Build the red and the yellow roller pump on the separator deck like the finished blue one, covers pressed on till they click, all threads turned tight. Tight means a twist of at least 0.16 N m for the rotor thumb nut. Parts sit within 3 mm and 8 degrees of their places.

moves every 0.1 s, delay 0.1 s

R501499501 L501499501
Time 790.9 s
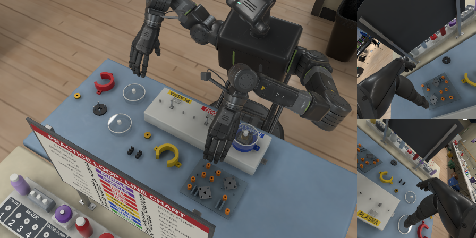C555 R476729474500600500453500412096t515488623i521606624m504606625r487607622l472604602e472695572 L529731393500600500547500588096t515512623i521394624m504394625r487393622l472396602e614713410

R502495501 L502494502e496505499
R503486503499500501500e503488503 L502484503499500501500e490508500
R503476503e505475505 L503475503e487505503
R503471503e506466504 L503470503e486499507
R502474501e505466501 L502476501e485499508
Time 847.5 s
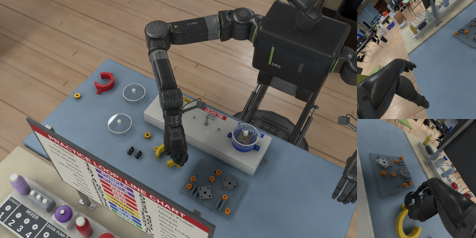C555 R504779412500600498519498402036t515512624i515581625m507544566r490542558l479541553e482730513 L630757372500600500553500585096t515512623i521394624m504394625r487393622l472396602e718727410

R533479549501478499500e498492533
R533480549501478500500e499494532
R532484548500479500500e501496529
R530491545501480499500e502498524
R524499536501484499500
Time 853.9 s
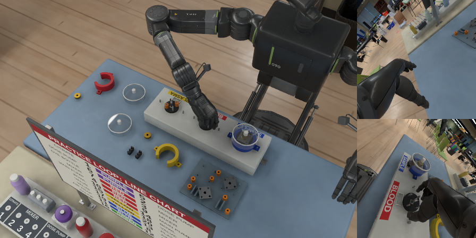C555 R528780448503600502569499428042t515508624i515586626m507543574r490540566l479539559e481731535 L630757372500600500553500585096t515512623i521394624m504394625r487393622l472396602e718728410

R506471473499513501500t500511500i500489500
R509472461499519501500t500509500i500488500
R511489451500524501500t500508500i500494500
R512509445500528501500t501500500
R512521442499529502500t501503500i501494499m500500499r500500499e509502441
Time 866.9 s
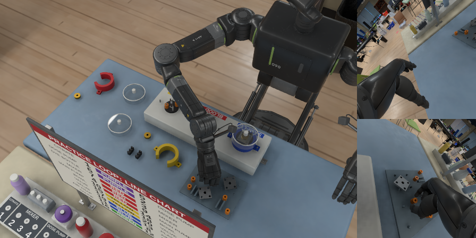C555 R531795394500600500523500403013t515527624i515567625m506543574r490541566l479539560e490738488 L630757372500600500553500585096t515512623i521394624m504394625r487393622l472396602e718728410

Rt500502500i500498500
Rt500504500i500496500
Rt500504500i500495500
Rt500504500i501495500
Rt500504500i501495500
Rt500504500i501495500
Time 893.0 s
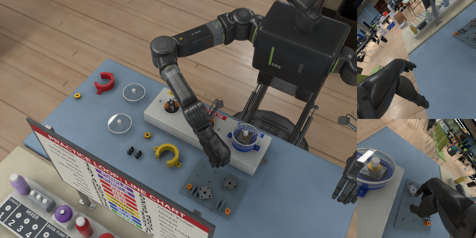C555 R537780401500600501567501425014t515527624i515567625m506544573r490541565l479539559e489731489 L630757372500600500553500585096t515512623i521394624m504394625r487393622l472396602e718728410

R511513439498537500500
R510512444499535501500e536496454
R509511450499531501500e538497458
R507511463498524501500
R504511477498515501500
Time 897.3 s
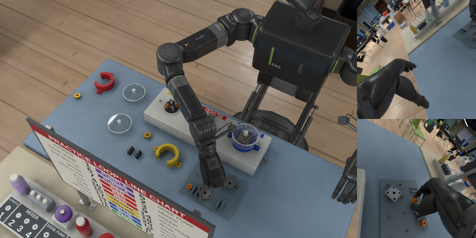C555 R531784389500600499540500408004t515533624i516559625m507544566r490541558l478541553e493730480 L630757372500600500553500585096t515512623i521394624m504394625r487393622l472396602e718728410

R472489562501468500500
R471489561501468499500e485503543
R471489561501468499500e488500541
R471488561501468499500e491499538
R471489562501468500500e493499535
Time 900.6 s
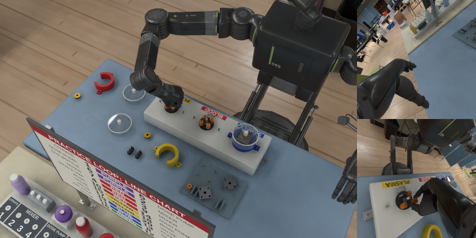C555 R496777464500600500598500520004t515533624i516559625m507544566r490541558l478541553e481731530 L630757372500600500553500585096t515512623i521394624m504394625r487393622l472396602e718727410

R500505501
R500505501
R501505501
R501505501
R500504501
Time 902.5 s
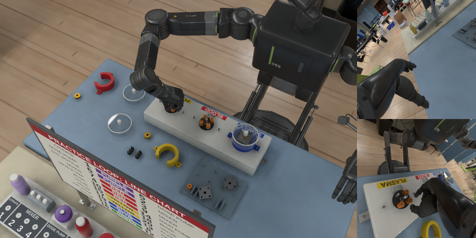C555 R497776460500600500600500508013t515527624i515566626m507544570r490541561l478541555e481731530 L630757372500600500553500585096t515512623i521394624m504394625r487393622l472396602e718727410

R509502457500539500500r500500502l500500502e500500495
R509503456499540500500m500501502r500500502e500501493
R510504456499540500500r500500502e500500492
R510507455499540500500r500500502l501500501
R509507455499540501500
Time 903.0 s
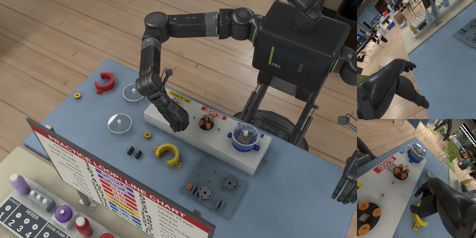C555 R501778438500600501583500444014t515527624i515567626m506544574r490541564l478540558e481731525 L630757372500600500553500585096t515512623i521394624m504394625r487393622l472396602e718728410

R509509455499540501500r500499501l501499501
R510509455499540501500
R510509455498540500500
R510508456498539500500e505495464
R510508455499540501500
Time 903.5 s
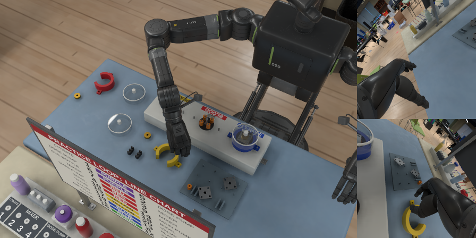C555 R506783415500600501527501404014t515527624i515567626m506544574r490540566l479539559e482731513 L630757372500600500553500585096t515512623i521394624m504394625r487393622l472396602e718728410

R509508456499539501500
R509508458499538501500
R508508463499534501500
R506508472499526501500
R504508482499517501500
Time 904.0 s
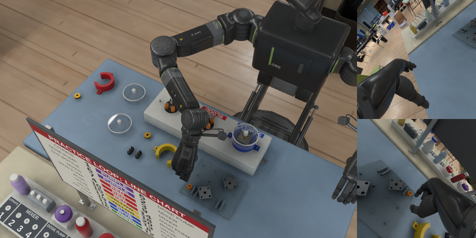C555 R510787393501600500462501408014t515527624i515567626m506544574r490540566l479539559e489732489 L630757372500600500553500585096t515512623i521394624m504394625r487393622l472396602e718728410

R501506492500509501500
hold
hold
R500499501
hold
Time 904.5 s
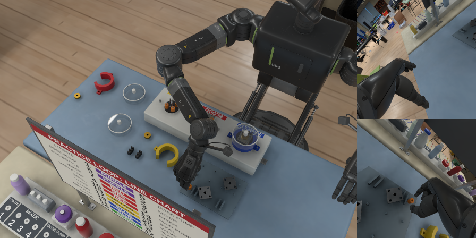C555 R511790388500600500447500415014t515527624i515567626m506544574r490540566l479539559e493734482 L630757372500600500553500585096t515512623i521394624m504394625r487393622l472396602e718728410

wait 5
R499499502
hold
hold
hold
R499504499
R499510498
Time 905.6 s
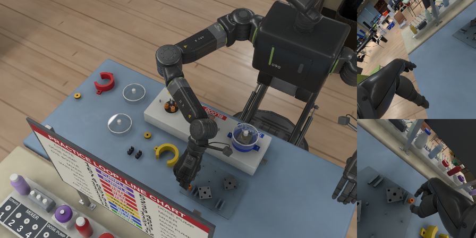C555 R511790388500600500448500415014t515527624i515567626m506544574r490540566l479539559e493734482 L630757372500600500553500585096t515512623i521394624m504394625r487393622l472396602e718728410

R499513499
R499511500e502503499
R500506501
hold
hold
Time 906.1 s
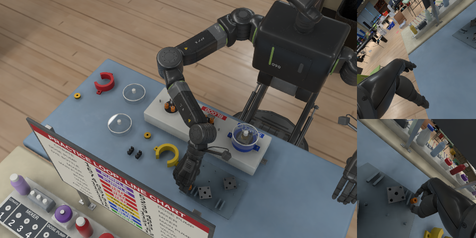C555 R511795387500600500448500415014t515527624i515567626m506544574r490540566l479539559e494736481 L630757372500600500553500585096t515512623i521394624m504394625r487393622l472396602e718727410

hold
Rt500503500i500496500
Rt500505500i500494500
Ri500494500
Rt501505500i501494500
Rt500504500i501494500
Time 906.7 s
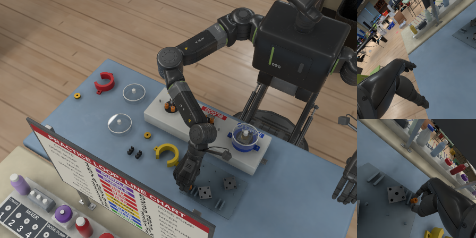C555 R511795387500600500448500415007t515531624i515562626m506544574r490540566l479539559e494736481 L630757372500600500553500585096t515512623i521394624m504394625r487393622l472396602e718727410

Rt500501500i500497500
Rt501505499i501494498m500500499r500500499
Rt501507498i501492497m500500497r500500497l500500497
Ri501493497
Rt501510497i501492498m500500497r500500497
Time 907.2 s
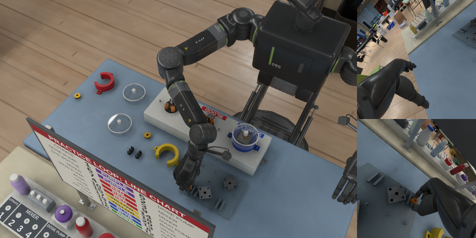C555 R511795387500600500448500415005t515532625i516558626m506544573r490540565l479539558e494736481 L630757372500600500553500585096t515512623i521394624m504394625r487393622l472396602e718727410

Rm500500497r500500497l501501498
Rm500500497l501501498
Rt501508498m500500497r500500497l501501498
Ri502491497m500500497r500501498l500500498
R499494504500498500500
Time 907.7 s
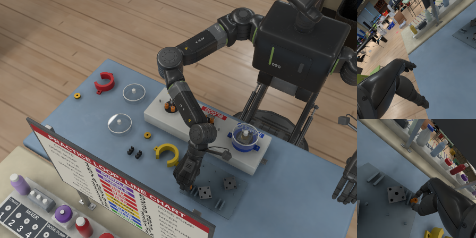C555 R511795387500600500448500415004t514533624i516559626m506544569r490540560l479540554e494736481 L630757372500600500553500585096t515512623i521394624m504394625r487393622l472396602e718727410

R498486510500494500500t502508498i501491497m500500497r500501498l500501498
R495480521499485500500
R493481535499474500500
R491483546500466500500r499501499
R490482552500462500500
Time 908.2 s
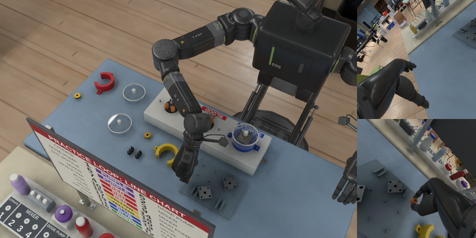C555 R509789394500600500466500406004t514533624i516558626m506544565r490541558l479541552e488733492 L630757372500600500553500585096t515512623i521394624m504394625r487393622l472396602e718727410

R490482553500460499500
R489482553501460499500
R490482552501460499500
R490481552500460499500
R490482553500459499500e499497533
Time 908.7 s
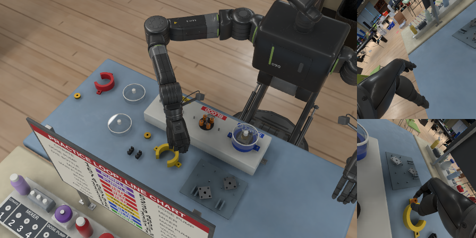C555 R504780421499600500533500406004t515533624i516558626m506544565r490542557l479541552e481729519 L630757372500600500553500585096t515512623i521394624m504394625r487393622l472396602e718727410

R490482553501459499500e500496525
R490482553501459499500e501496519
R490481552501460499500
R490482553501460500500
R490484553501460500500
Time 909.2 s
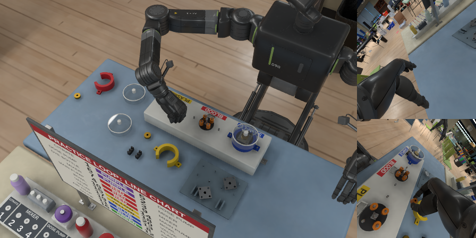C555 R499771448500600499587500451004t515533624i516558626m506544565r490542557l479541552e481728533 L630757372500600500553500585096t515512623i521394624m504394625r487393622l472396602e718728410

R490489551501461500500
R491499547501464500500
R494509538502470500500
R496516526502480500500
R498515514502490500500
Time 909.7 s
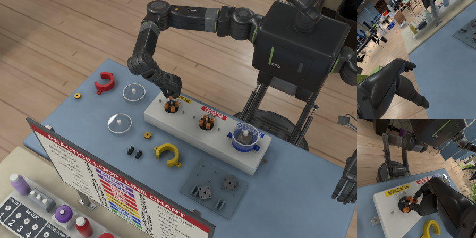C555 R494769472499600498599501512004t515533624i516558626m506544565r490542557l479541552e482728540 L630757372500600500553500585096t515512623i521394624m504394625r487393622l472396602e718728410

R499508506501496500500
hold
hold
hold
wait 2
Rt503509498i501493498r500501500
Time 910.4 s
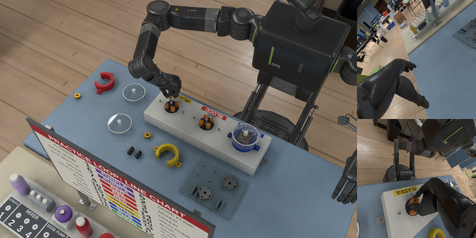C555 R493773475500600500598500521004t515533624i516558626m506544565r490542557l479541552e482729541 L630757372500600500553500585096t515512623i521394624m504394625r487393622l472396602e718728410

hold
hold
hold
hold
R501499500
hold
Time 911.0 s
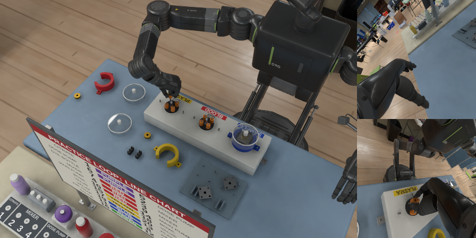C555 R494773475500600500598500521004t516533625i516559626m506544565r490543557l479541552e482729541 L630757372500600500553500585096t515512623i521394624m504394625r487393622l472396602e718728410

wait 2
R501500500
R501501498
R501503498
R501504499
R500504500
